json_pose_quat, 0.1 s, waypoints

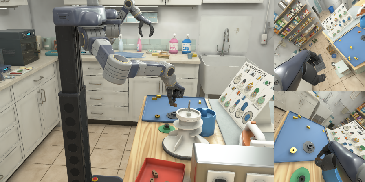R 462 -118 128, 0 0 -100, 50 86 0, 0, tips 15 37 125, 16 58 126, 7 45 63, -10 43 56, -22 42 51. L 281 421 406, 0 0 -100, -100 0 0, 40, tips 15 -19 124, 21 -74 125, 4 -75 125, -12 -75 122, -27 -77 109. Base. Camera 406 -1359 635, -10 94 -34, 99 10 0
{"right": {"position": [0.462, -0.118, 0.128], "rotation": [0.001, 0.261, 0.965, 0.001], "gripper": 0.000, "thumb": [0.015, 0.037, 0.125], "index": [0.016, 0.058, 0.126], "middle": [0.007, 0.045, 0.063], "ring": [-0.010, 0.043, 0.056], "little": [-0.022, 0.042, 0.051]}, "left": {"position": [0.281, 0.421, 0.406], "rotation": [0.001, -0.707, 0.707, 0.000], "gripper": 0.040, "thumb": [0.015, -0.019, 0.124], "index": [0.021, -0.074, 0.125], "middle": [0.004, -0.075, 0.125], "ring": [-0.012, -0.075, 0.122], "little": [-0.027, -0.077, 0.109]}, "base": [0.000, 0.000, 0.000]}

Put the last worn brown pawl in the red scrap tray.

{"right": {"position": [0.458, -0.202, 0.170], "rotation": [0.001, 0.287, 0.958, -0.001], "thumb": [0.016, 0.049, 0.121], "index": [0.018, 0.046, 0.122], "little": [-0.021, 0.042, 0.051]}, "left": {"position": [0.281, 0.422, 0.406], "rotation": [0.000, -0.707, 0.707, 0.001], "index": [0.021, -0.073, 0.125], "ring": [-0.012, -0.076, 0.122], "little": [-0.027, -0.078, 0.109]}}
